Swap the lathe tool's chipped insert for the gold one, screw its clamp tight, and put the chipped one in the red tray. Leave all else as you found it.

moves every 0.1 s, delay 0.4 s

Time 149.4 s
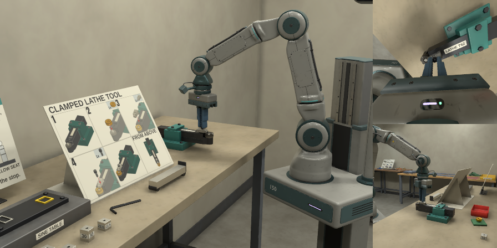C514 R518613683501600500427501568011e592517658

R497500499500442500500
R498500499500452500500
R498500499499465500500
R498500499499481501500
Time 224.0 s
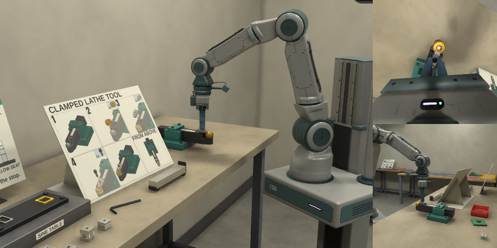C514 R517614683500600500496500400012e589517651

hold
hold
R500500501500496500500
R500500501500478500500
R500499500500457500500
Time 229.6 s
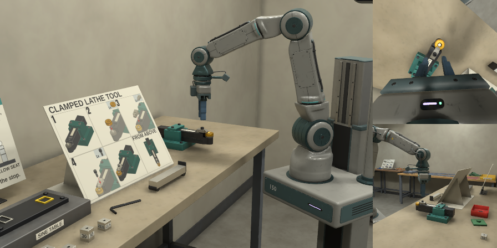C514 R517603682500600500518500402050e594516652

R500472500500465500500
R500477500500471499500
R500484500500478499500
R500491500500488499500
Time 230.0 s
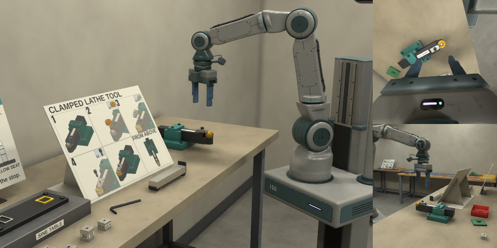C514 R517589682500600500567500426070e598515653

hold
hold
hold
hold
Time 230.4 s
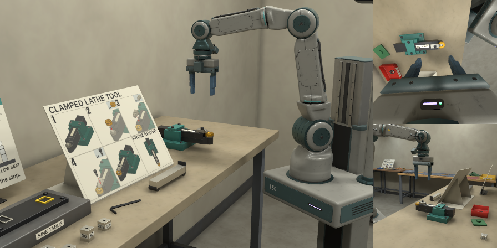C514 R517581682500600500590500456070e600515653

hold
hold
hold
hold
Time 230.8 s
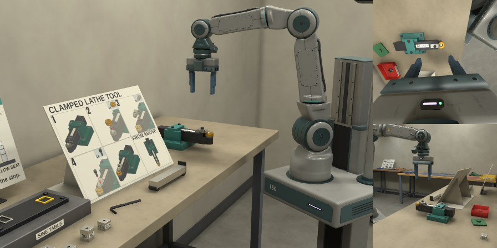C514 R517580682501600500590500457070e600515653

hold
hold
hold
hold
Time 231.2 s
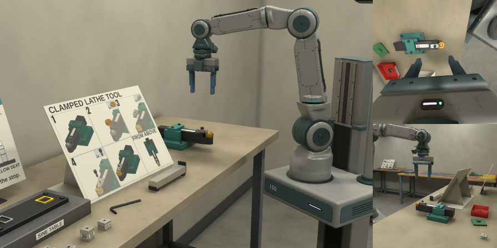C514 R517580682501600500590500457070e600515653

done
